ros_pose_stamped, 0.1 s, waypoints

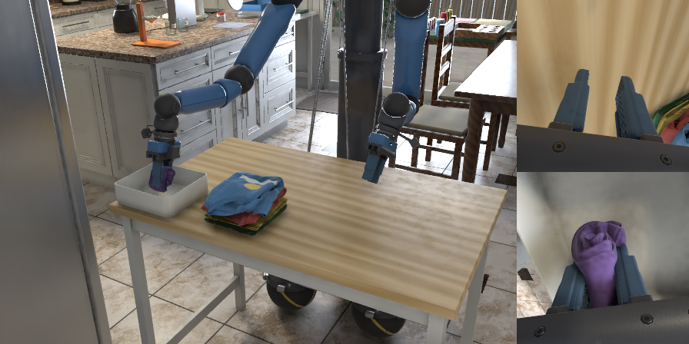R 729 -322 842, 27 -2 -96, -96 6 -27, 26. L 450 221 841, 51 -14 -85, 82 -22 53, 30. Base. Camera 1838 612 1505, -80 -44 -41, -47 88 -3
right_pose: {position: {x: 0.7292, y: -0.3223, z: 0.8425}, orientation: {x: -0.678, y: 0.722, z: -0.100, w: 0.092}}
right_gripper: {position: 0.0256}
left_pose: {position: {x: 0.4500, y: 0.2208, z: 0.8407}, orientation: {x: 0.763, y: 0.584, z: 0.168, w: 0.219}}
left_gripper: {position: 0.0302}
base: {forward: 0.0000, left: 0.0000, turn_left: 0.000}

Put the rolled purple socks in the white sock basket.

right_pose: {position: {x: 0.7348, y: -0.3210, z: 0.8272}, orientation: {x: -0.677, y: 0.722, z: -0.105, w: 0.096}}
right_gripper: {position: 0.0245}
left_pose: {position: {x: 0.4499, y: 0.2208, z: 0.8407}, orientation: {x: 0.763, y: 0.584, z: 0.169, w: 0.220}}
base: {forward: 0.0003, left: -0.0003, turn_left: 0.000}
